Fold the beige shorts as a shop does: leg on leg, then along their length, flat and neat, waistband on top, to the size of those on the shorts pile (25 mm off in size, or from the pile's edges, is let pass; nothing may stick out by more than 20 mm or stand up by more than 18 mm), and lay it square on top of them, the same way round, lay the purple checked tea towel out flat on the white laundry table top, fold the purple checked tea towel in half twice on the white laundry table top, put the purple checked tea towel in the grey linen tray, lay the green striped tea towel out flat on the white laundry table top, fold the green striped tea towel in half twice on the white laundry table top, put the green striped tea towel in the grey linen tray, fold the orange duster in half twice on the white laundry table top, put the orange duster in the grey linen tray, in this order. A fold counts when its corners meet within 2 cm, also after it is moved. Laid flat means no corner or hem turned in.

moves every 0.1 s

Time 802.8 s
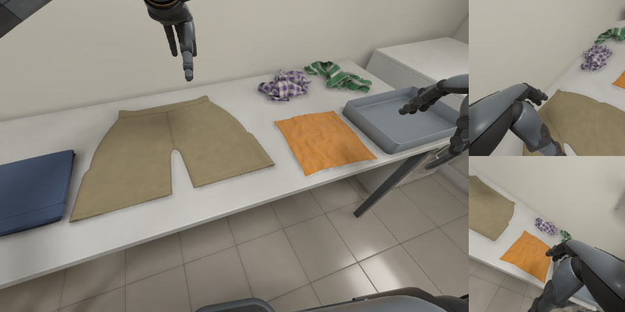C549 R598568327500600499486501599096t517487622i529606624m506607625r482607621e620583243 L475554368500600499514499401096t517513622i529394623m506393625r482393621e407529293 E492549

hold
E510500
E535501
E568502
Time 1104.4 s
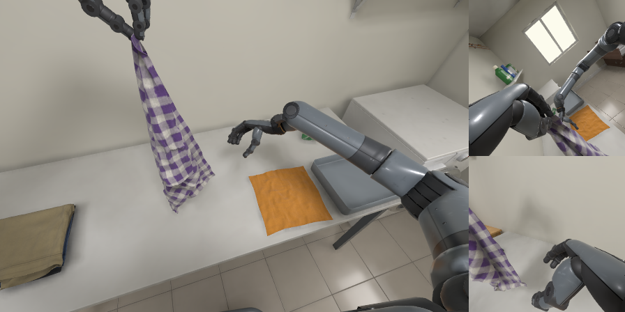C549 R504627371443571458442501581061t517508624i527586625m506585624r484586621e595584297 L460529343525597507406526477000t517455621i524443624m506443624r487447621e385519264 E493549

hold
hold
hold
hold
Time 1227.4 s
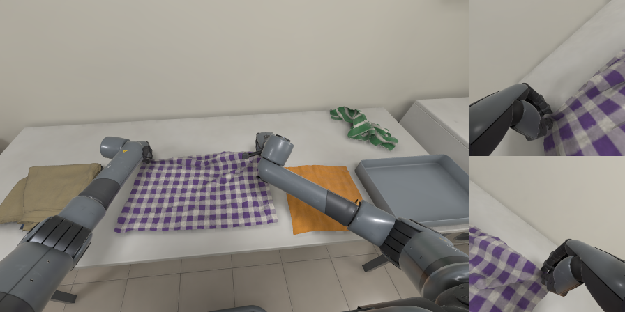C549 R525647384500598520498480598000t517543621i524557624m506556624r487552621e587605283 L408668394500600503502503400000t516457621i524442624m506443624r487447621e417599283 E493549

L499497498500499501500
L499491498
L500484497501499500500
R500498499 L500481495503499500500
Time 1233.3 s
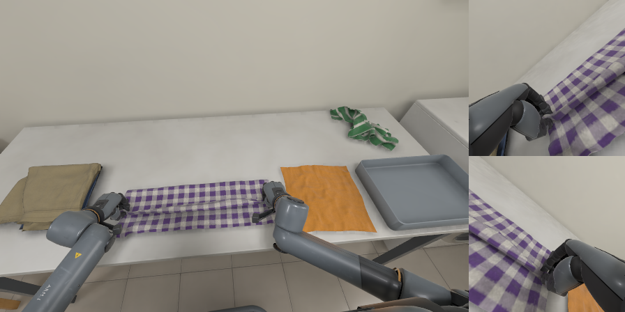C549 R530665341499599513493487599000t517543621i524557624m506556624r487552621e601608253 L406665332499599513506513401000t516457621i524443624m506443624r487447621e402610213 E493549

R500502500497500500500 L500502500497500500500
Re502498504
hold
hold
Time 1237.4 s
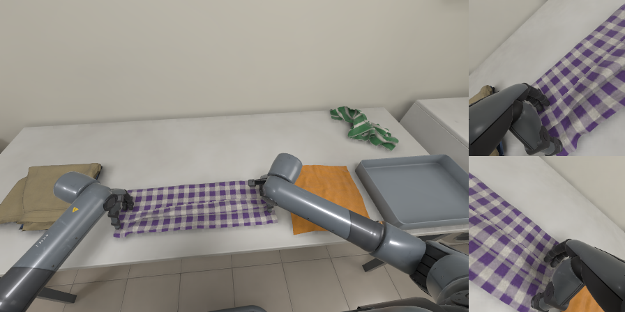C549 R529662341502594466494534594067t517505624i527588625m506588625r484589621e596605272 L407663328502594466506466406067t517495624i527411625m506411625r484411621e394606233 E493549

R497500509
R497502505 L502501500
R498506502e498499504 L502502500
R499506501 L502502500
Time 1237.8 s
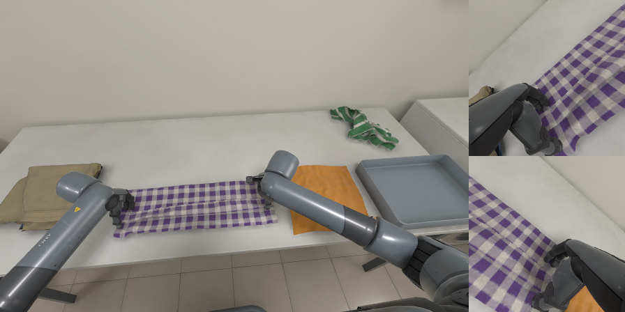C549 R527663343502594466494535594067t517505624i527588625m506588625r484589621e594605274 L408663328502594466506466406067t517495624i527411625m506411625r484411621e394606233 E493549

R500505501
L500501500
hold
hold
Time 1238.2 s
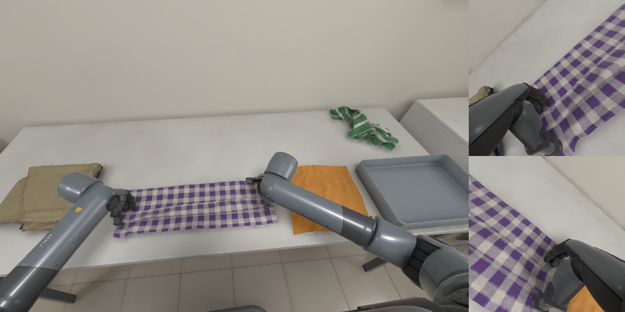C549 R527664344502594466494534594067t517505624i527588625m506588625r484589621e594606274 L409664329502594466506466406067t517495624i527411625m506411625r484411621e394606233 E493549

hold
R500500500
R500501500
L500501500
R500501500
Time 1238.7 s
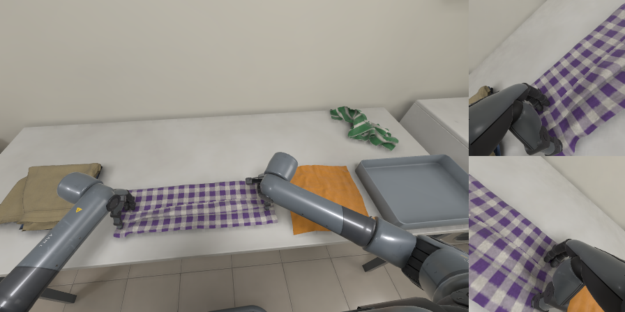C549 R527665344502594466494534594067t517505624i527588625m506588625r484589621e594606274 L409664328502594466506466406067t517495624i527411625m506411625r484411621e394606233 E493549

R500502500
L501501500
R500502499
Rm500501500 L500501500
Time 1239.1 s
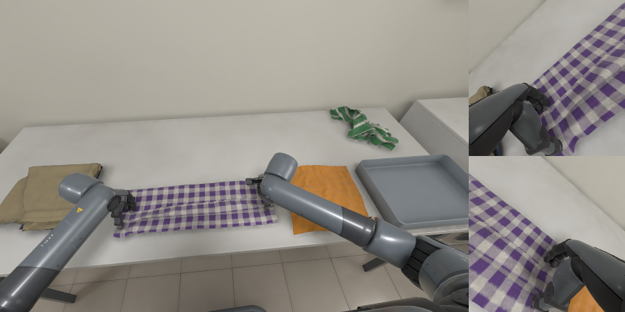C549 R527665344502594466494534594066t517505624i527588625m506588625r484589621e594606274 L409664329502594466506466406067t517495624i527411625m506411625r484411621e394606233 E493549

Ri500501500
hold
R500501500
hold
Ri500501500m500501500
hold
Rm500502500
hold
R500500500i500502500
R500500497 L500500498
R501500492 L501500493
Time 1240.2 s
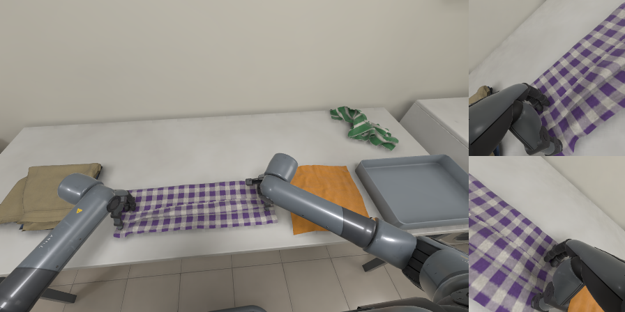C549 R527665343502594466494534594068t517505624i527590625m506590624r484589621e594606274 L409664328502594466506466406067t517495624i527411625m506411625r484411621e394606233 E493549

R501500489 L501500489
R501500487 L501500488
R501500487i500499500 L501500488
R501500488m500499500 L501500489
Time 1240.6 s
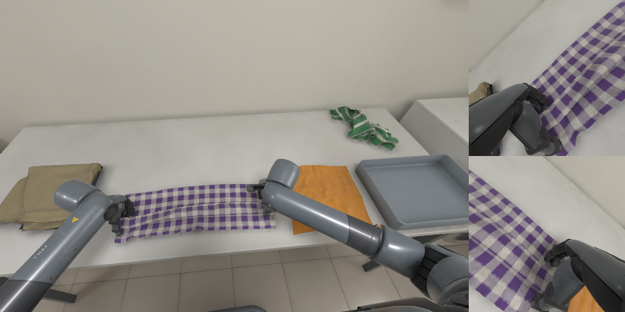C549 R528665337502594466494534594069t517505624i528590625m506590625r484589621e596606271 L409664323502594466506466406067t517495624i527411625m506411625r484411621e394606228 E493549

R501501489 L501500489
R501500489i500499500 L501500489
R501500488m500499500 L501500488
R501500488i500499500 L501500488
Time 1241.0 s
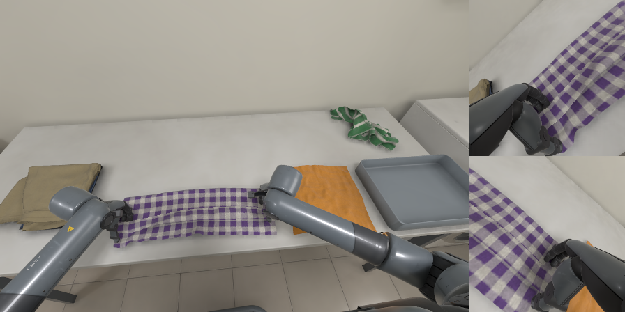C549 R528665332502594466494534594068t517505624i527589625m506589625r484589621e598606267 L410664318502594466506466406067t517495624i527411625m506411625r484411621e394605223 E493549

R501500491 L501500491
hold
hold
hold
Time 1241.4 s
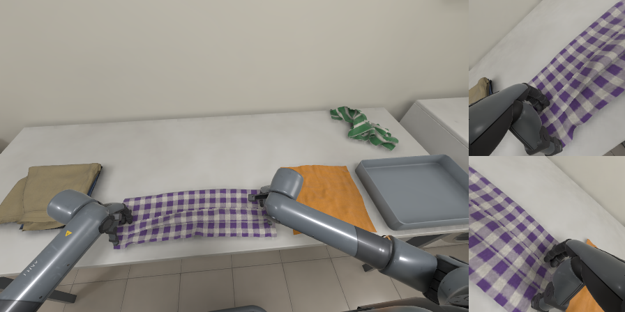C549 R528665331502594466494534594067t517505624i527589625m506589625r484589621e599606266 L410664316502594466506466406067t517495624i527411625m506411625r484411621e393605221 E493549

hold
hold
R500493500i500499500r500499500 L500492500t500499500r500502500
R500485500t500504500i500497500m500499500r501494500 L500485500t500497500i500503500m500503500r500503500
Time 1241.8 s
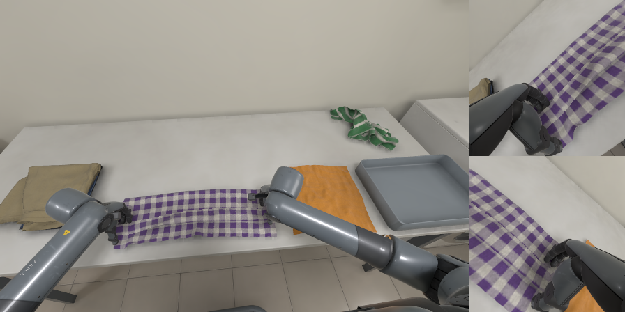C549 R528663331502594466494534594067t517505624i527588625m506589624r484588621e599606266 L410662316502594466506466406067t517495624i527411625m506411625r484412621e393604221 E493549

R500482501t500502500m500498500r500498500 L500483501501500500500i500501500m500501500r501506500
R499484502501500500500t500503500r500495500 L500485502502500500500t500491500i500504500m500503500
R498491503503500500500t501512500i499493500m500496500r500496500 L501491504503500500500t500497500i500504500m500504500r500503500
R496497504505500500500t500504500i500495500m500496500 L503496506505501500500t500494500m500503500r500503500
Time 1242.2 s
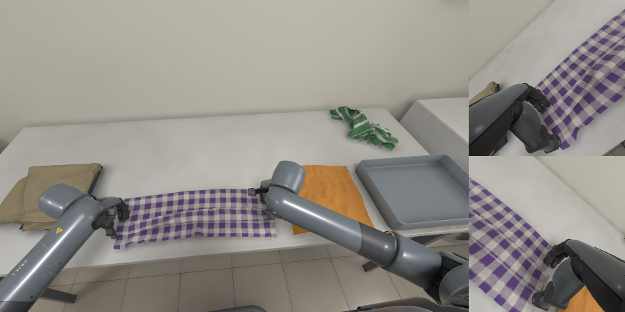C549 R528657332502595469494531595056t517512624i527583625m506586625r484582621e600605267 L410657318502595470506470405057t517489624i527416625m506415625r484417621e392603221 E493549

R493500505506500500500t500503500m500495500 L506499507506501500500t500499500
R491500506506500500500t500502500i500497500m500498500r500497500 L508500509506501500500t500497500i500505500m500505500r500504500
R489500507505501501500t500511499i500494500m500497500 L510500511506501500500
R486501507505501501500t500503500i500496500m500496500r500496500 L511500512506500501500t500496500i500505500m500505500r500504500
